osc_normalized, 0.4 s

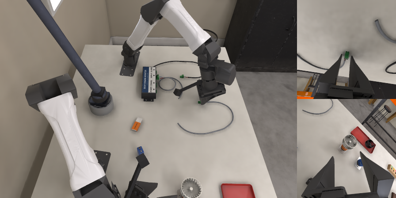R 293 -343 915, 71 36 -61, 70 -48 53, 75. L 417 88 815, 30 9 -95, -23 97 2, 25. Camera 277 -541 1524, -9 64 -76, 99 15 1

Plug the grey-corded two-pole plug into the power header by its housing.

[0.000, 0.000, 0.000, 0.000, 0.000, 0.000, -1.00, 0.007, -0.009, -0.010, -0.006, -0.011, 0.001, 0.75]
